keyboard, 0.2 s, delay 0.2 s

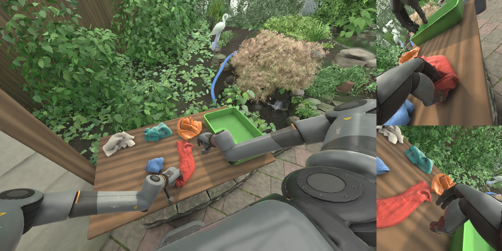R 87 613 395, 0 100 -1, -42 1 91, 45, tips 16 16 124, 26 77 125, 6 78 125, -15 78 121. L -70 726 253, 2 100 5, -55 6 -83, 21, tips 17 -29 123, 25 -66 124, 6 -67 124, -14 -64 121. Base. Camera 746, 0 73 68, 100 0 0

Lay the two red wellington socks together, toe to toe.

L> d1 r1 w1 k2 j1 x10 thumb 0 -2 0 index 0 4 0 middle 0 4 0 ring 0 3 0
